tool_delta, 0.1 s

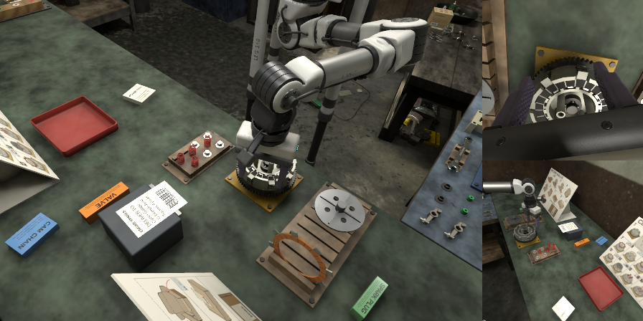R 79 517 426, 0 100 0, -95 0 31, 72. Base. Camera 610, 5 74 67, 100 -7 0

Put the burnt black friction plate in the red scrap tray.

R500500507500500501500 B500500500
